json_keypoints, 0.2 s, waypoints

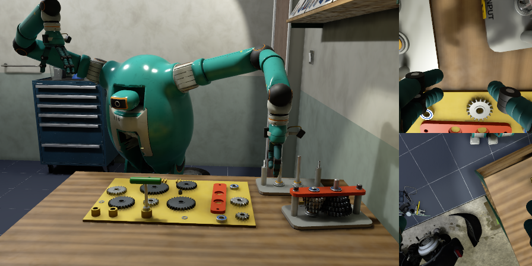R 315 -198 402, 0 0 -100, 0 100 0, 126, tips 0 -75 146, 12 74 147, -12 74 147. L 270 678 123, -2 -1 -100, 95 32 -2, 48, tips 0 33 146, 12 -32 147, -12 -32 147. Base. Camera 1348 933 507, -87 -42 -24, -44 90 1
{"right": {"points": [314.6, -198.0, 521.7, 314.7, -270.9, 401.7, 314.9, -124.8, 401.8], "thumb": [0.0, -74.9, 145.6], "index": [11.5, 73.6, 146.7], "middle": [-11.5, 73.6, 146.7]}, "left": {"points": [272.9, 679.0, 242.7, 302.8, 689.1, 122.0, 238.1, 667.1, 123.4], "thumb": [0.0, 33.3, 145.6], "index": [11.5, -32.0, 146.6], "middle": [-11.5, -32.2, 146.6]}, "base": [0.0, 0.0, 0.000]}

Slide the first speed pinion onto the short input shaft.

{"right": {"points": [314.4, -197.5, 521.3, 314.5, -270.4, 401.2, 314.6, -124.3, 401.3]}, "left": {"points": [406.3, 633.1, 192.7, 437.7, 640.0, 72.1, 370.8, 624.2, 73.4], "thumb": [0.0, 33.2, 145.5], "index": [11.5, -32.2, 146.5], "middle": [-11.5, -32.3, 146.5]}, "base": [-0.4, 0.3, 0.001]}
